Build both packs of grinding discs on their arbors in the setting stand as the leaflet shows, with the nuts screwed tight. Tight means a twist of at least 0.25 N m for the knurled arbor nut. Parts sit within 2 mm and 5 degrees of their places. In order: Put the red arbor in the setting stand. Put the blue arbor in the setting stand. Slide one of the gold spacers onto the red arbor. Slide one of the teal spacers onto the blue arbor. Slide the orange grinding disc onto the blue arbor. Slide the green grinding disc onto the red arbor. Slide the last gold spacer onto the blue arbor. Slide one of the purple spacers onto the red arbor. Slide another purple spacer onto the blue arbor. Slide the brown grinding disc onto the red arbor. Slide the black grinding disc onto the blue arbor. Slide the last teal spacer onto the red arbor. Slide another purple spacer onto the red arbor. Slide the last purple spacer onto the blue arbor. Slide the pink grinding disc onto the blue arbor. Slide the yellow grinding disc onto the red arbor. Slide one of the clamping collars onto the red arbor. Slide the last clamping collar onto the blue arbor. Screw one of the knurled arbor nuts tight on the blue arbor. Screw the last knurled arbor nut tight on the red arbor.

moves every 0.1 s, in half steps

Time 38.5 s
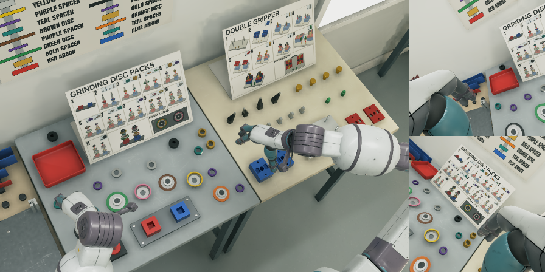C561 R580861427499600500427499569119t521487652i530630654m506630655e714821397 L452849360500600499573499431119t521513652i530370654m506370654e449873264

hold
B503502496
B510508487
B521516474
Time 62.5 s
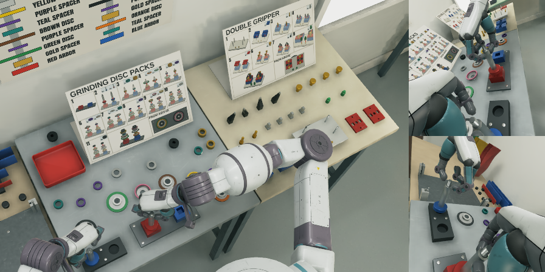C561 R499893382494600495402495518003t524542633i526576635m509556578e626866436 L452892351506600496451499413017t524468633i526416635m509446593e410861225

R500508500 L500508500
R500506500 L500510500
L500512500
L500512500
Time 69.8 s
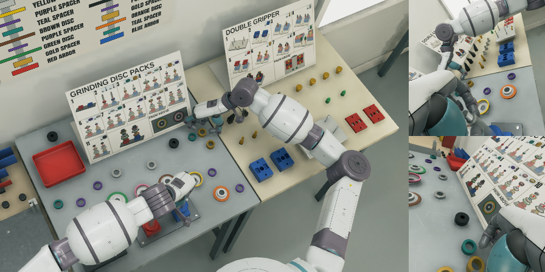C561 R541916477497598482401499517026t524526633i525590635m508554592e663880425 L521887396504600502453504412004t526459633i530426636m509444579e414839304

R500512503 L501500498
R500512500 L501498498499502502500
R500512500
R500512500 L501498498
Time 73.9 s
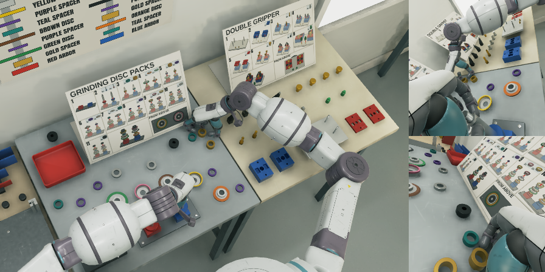C561 R541923478496598482401499517026t524526633i525590635m508554592e663883425 L520889396501600502461502408004t528459633i530426635m509444579e415839306

hold
hold
L500486500
L500478500
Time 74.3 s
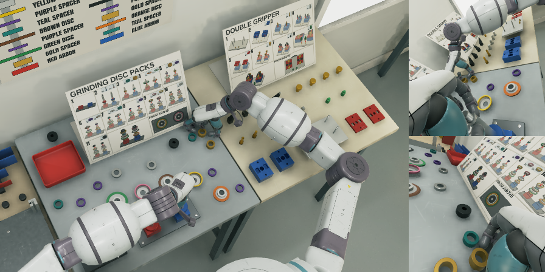C561 R541923478497598483401499517026t524526633i525590635m508554592e663883425 L520888396501600502461502408004t528459633i530426635m509444579e415839305

L500480500
hold
hold
L500498500
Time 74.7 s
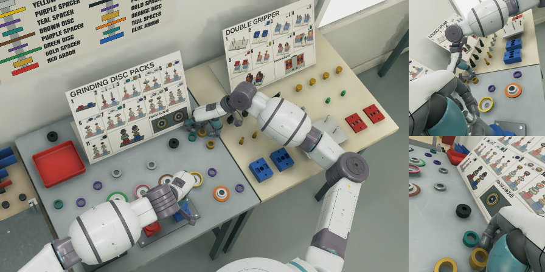C561 R541923478497598482401499517026t524526633i525590635m508554592e663883425 L520886396501600502461502408004t528459633i530426635m509444579e415838305

hold
L501502498
L501506498500504500500
L501510498
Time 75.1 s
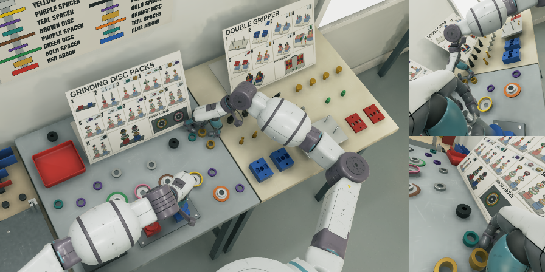C561 R541923478497598483401499517026t524526633i525590635m508554592e663883425 L521887396501600502460502408004t528459633i530426635m509444579e415839305

L500510500
L500508500
L501508498
L501508498
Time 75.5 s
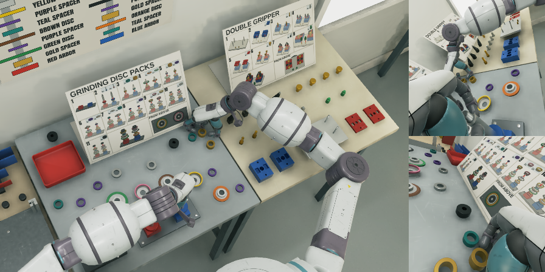C561 R541923478497598483401499517026t524526633i525590635m508554592e663883425 L521889396501600502459503409004t528459633i530426635m509444579e415840306

L500512500
L500516500499500502500
L499496502500500500500
hold
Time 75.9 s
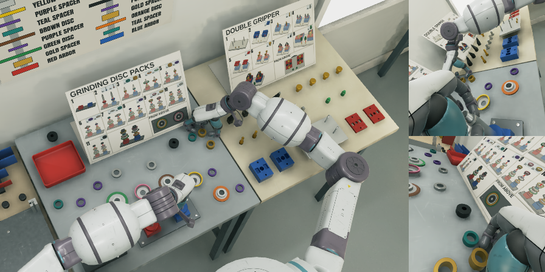C561 R541923478497598482401499517026t524526633i525590635m508554592e663883425 L521890396501600502459502409004t527459633i531426635m509444579e415841306

hold
hold
hold
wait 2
L501500498499500502500
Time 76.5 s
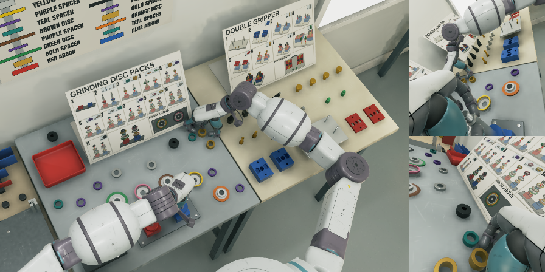C561 R541923478497598482401499517026t524526633i525590635m508554592e663883425 L521889396501600502459503409004t527459633i531426635m509444579e415841306

L501506498
L501510498
L500510500
L500510500
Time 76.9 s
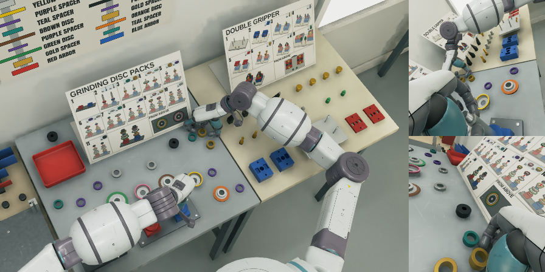C561 R541923478497598483401499517026t524526633i525590635m508554592e663883425 L521891396500600502459502409004t527459633i531426635m509444579e415842306

L501512498
L501512498
L500510500
L500508500
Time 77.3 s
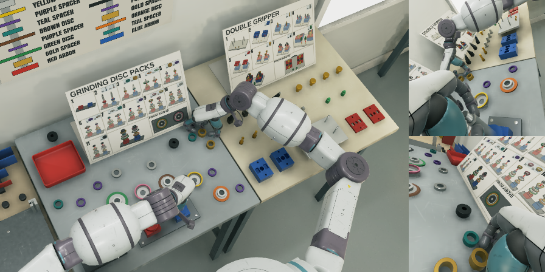C561 R541923478497598483401499517026t524526633i525590635m508554592e663883425 L521894396500600502459502409004t527459633i531426635m509444579e415843307

L501506498
hold
Lt505484492i500517489
hold
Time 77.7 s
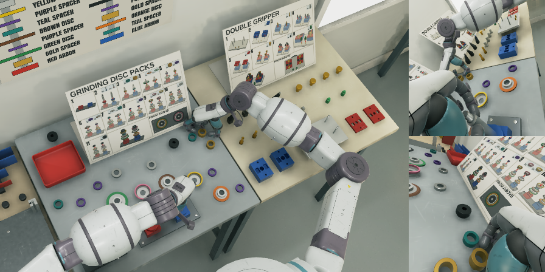C561 R541923478497598483401499517026t524526633i525590635m508554592e663883425 L521895396500600502459502409004t528459633i532426635m509444579e414844307

Rt500502500i500498500 L500502500t504487494i499515491
R500502500t500505500i501495500 Lt501495498i498506497
R500504500500498500500 L500500500t499500500i499500500
Rt500504500i501495500 Li501499500
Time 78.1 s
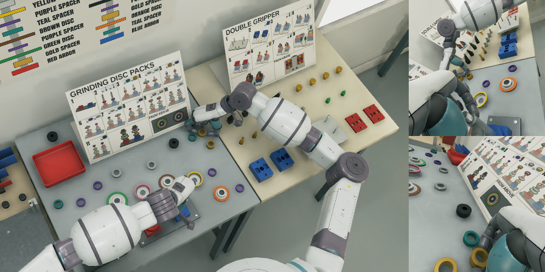C561 R541923478497598483401499516019t524530633i526585635m508554592e663883425 L521895396500600502459502409006t527461633i530425635m509444579e414844307

Ri500495500 L500498500t500501500i501499500
Rt500502500i500495500 L500498500502500501500i500499500
Rt500502500i500495500 L500494500t500502500i500498500
Rt500499499i500499499 L494480501500500500500t499506500i499493500m500501503
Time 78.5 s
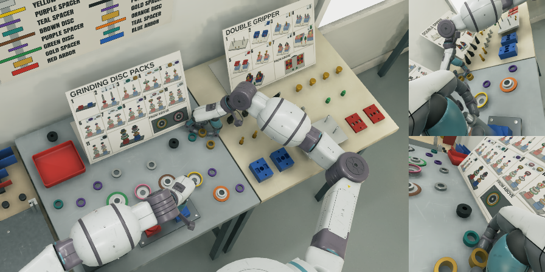C561 R541923478497598483401500516015t524532633i526581636m508554592e663883425 L521894396500600503459502409009t527462633i530423636m509444579e414844307

R500502500t500503499i501497498m500500497 L485464503498500499500t498510500i497489499m500502508e497482485
R500498500t500506498i501494497m500499496 L458456504497502497500t498510500i497489500m500502509e489482463
R498492499500502500500t500507498 L431456503495502496500t498505500i496494500m500501509
R496482492t500505499i501494499m500500496 L405470502497502495500m500499506
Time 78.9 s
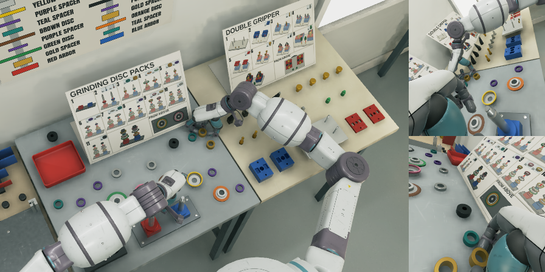C561 R541922477497598482401500517013t524533633i526581635m508553589e663882425 L511885396502600500458501409023t525472633i526411635m509447590e412841300

R491470485t500502500i500496500m500500496 L394482503497502495500m500499504
R484458466m500500496 L391498504497502495500i499500500e478528433
R476450447t500502499i501496498m500500496 L392504505495502496500m500500501e480528437
R469444431m500500496 L392510505497502497500m500500501e486528445
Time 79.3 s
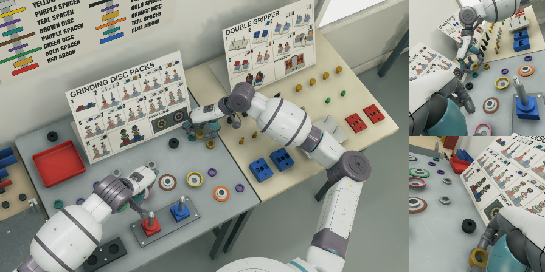C561 R537913469497598483401499517014t524533634i526581635m508554583e663880425 L488885397506600498456501410023t524472633i525411635m509446592e407847285

R464446418t500503498i501495497 L391514504497502497500e485528449
R460448413t500504498i501494498m500501497 L392518505497502497500e488530454
R460452410t500505498i501493498 L392522505495502496500e490530461
R460452410 L394524503495502496500e494524469
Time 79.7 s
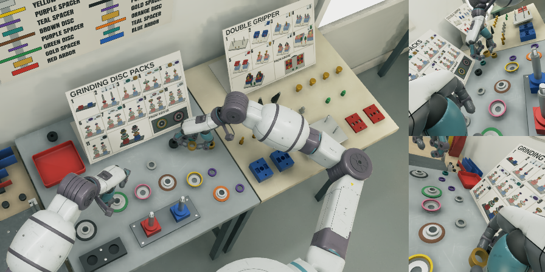C561 R529903451497598483401499517014t524534633i526581635m508555580e663876426 L466888397509600496454501411023t524472633i525411635m509446593e405854276

R460456410t500506498i501492497m500501499 L395526505497502497500e494524469
R458456409i501491496 L395528505497502497500e496518476
R457458408t501507497 L397534503497502497500
R458458409 L398538504497502497500
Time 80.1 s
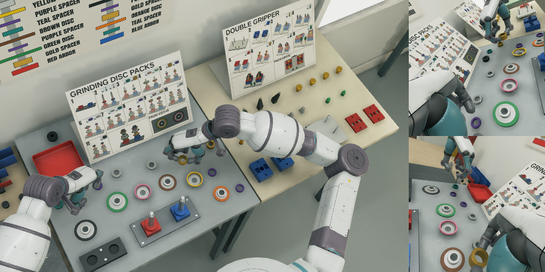C561 R522894434496598483401499517014t524534633i526580635m508556579e658872428 L447893397511599494453500412023t524472633i525411635m509446593e404858271

R458460409 L401544504497500497500
R457462408e458478517 L404548504498500496500
R458464406e452472518 L409554503498502496500e500520503
R458464406 L423562502497502497500e500518510
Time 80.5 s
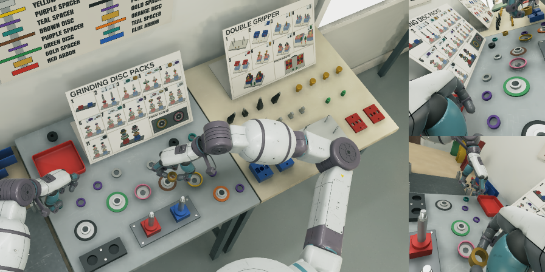C561 R513887414497598483401499517014t525534633i526580635m508556579e650868431 L427904398515599493452501412023t524472633i525411635m509446593e404864270

R458464406 L441560503498502499500e501516506
R458468403 L465556502
R457472405 L483542502498500499500
R459480412 L497522500
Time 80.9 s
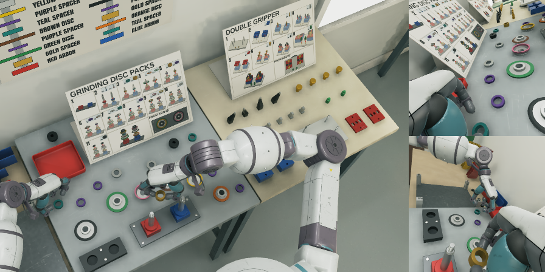C561 R503879392496598482401499516014t525534633i526580635m508556579e636862434 L418916398517598491451500413023t524472633i525411635m509446593e404868271

R465492422 L500510500499500502500
R478504445500500500500
R487512469e477494502
R495512488
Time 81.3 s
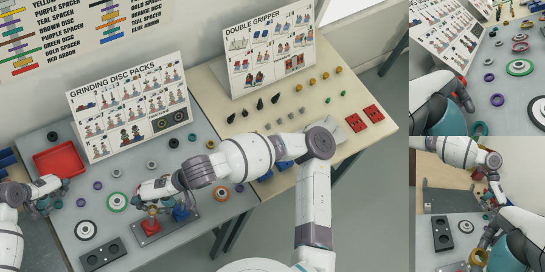C561 R499880382497598482401500516014t525534633i526580635m508556579e626860435 L418916398516598491451500413023t524472633i525411635m509446593e404868272

Rt499503499i501494498
Rt499501500i501496499
R500500500t499501499
Lt500501500i500499500
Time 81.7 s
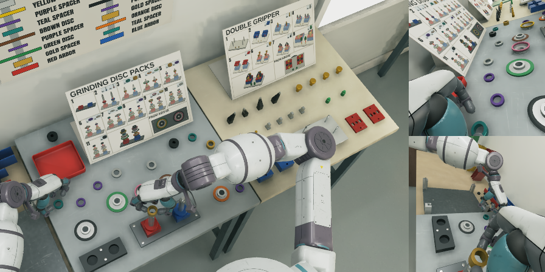C561 R499880382496598482401499516014t524533633i526581636m508556579e626860436 L418916398516598491451500413023t524472633i525411635m509446593e404868272

R498508499 L498512499t500502500i500498500
R497516500498500499500 L497528500
R497524500 L497536500
R497526500 L500532500
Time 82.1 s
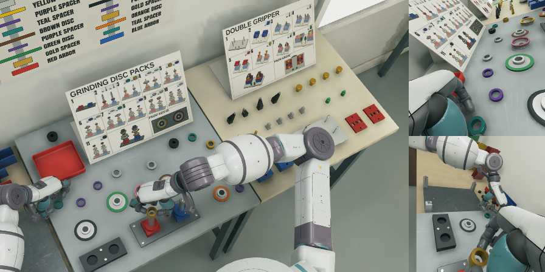C561 R498884381497598481401500516014t524533633i526581636m508556579e626862436 L418921398516598491451500413026t524474633i525410635m509446593e404870272

R500528500 L500522500
R500530500 L500512500
R500540500
R500552500 L500504500
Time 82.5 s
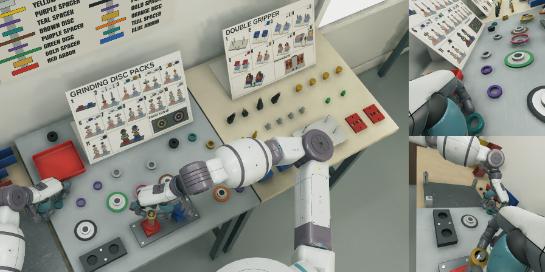C561 R498891381497598481401500516014t524533633i526581636m508556579e627866436 L418923398516598491451500413026t524474633i525410635m509446593e404871272

R500568500e510530498
R500580500
R500572500t500502499m500500501
R500556500
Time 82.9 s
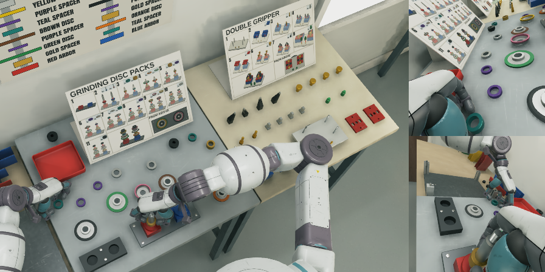C561 R498906382497598481401500516014t524533633i526581636m508556579e629873435 L418923398516598491451500413026t524474633i525410635m509446593e404871271

R500532500t501503499i501495498m501500500
R500516500t500502499i500495498 Li499500500
hold
R500504500t500502499
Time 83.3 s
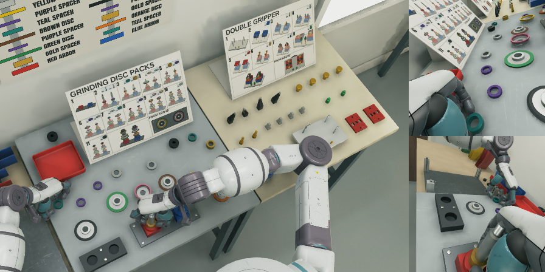C561 R498909382497598481401500516014t525533633i526581635m509556579e629876435 L418923398516598491451500413026t524474633i525410635m509446593e404871271

Rt500503499i501495498
Rt500504498i501494497 L500502500501498498500
Rt500505498i501493497
L500502500500500500500i500500501
Ri501494498 Lt500499500i500501500
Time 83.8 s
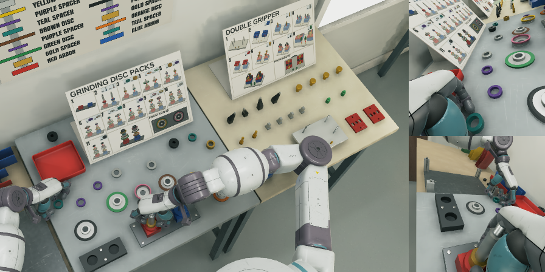C561 R498909382497598481401500516014t525534633i526580635m509556579e630876435 L418923398516598492452501412025t524474633i525410635m509446593e404871271

Rt500502499i500498499 L501502498t500495500i501504500
Rt500499500i500501500 L500502497500498500500i501505500
Lt500496500
R500500500t500498500 Li500505500
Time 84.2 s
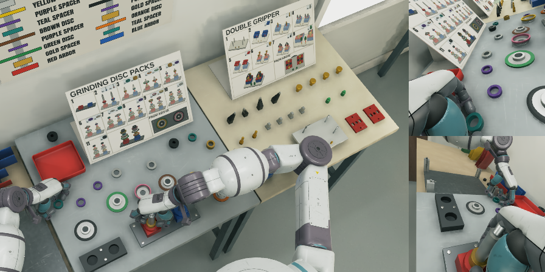C561 R498909382497598481401500516016t525533633i526582635m509556579e629876435 L418923398516598491452500412019t524469633i526415635m509446593e404871271

R500500500i500501500 L500502500t500498500i500505500
R500496500t500497500i500503500 Lt500498500
R501478498t500493502i499508500m500499503 Lt500502500i500500501
R502454501t500493500i499508500m499500507e496468502 Lt500498499i500503499m500500499
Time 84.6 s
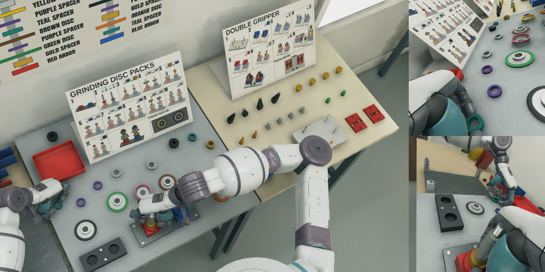C561 R498907382497598481401500516021t524529634i526585635m509555580e629875435 L418923398516598491452500412016t524468633i526418635m509446593e404871271

R505430504t500497500i499505500m499500507e500456503 Lt500493498i501507497m500501496
R511410509m499500508e504448501 Lt501489497i502509496
R524404515m500499506e520450498 L500498500t501491497m500500496
R539406522m500499505e534454494 L502494501500502500500t501490497i502511496m500500496
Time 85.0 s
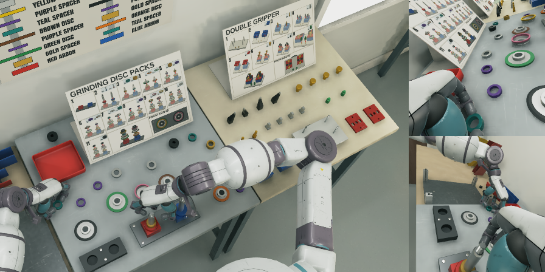C561 R501891383497598482401500516027t524526634i525590635m508554590e631865435 L418924398516598491452500412013t524466632i526419634m509446589e404871270

R559422533m500500503e563468490 L507482501m500500496
R575444544e582482482 L518470500m500500496e499484502
R589472550e600500476 L537456499m500500496e500478497
R595494552e606512468 L558448499e499476494
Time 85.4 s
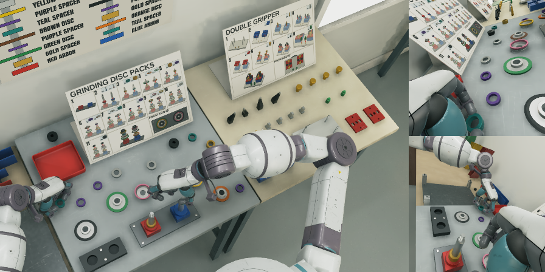C561 R515878391496598482401499517026t524526634i525590635m508554593e647861432 L422918398516598491452500412013t525466633i526419635m509446583e404868270

R593516553e610520461 L578446497m500500496e498478499
R589530552e608522457 L589444498e500476503
R587540551e605522451 L595448498497500500500
R584548549 L596450496m500498499
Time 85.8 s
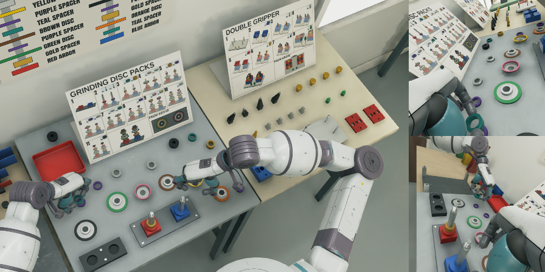C561 R534883402496598482401499517026t524526634i525590635m508554593e670866423 L439907397515598491452499412013t525466633i526419635m509446580e404864271

R581556546500500500500 L599452496
R578562543 L599454496
R574568542 L599456496e503472521
R566574539 L599458496
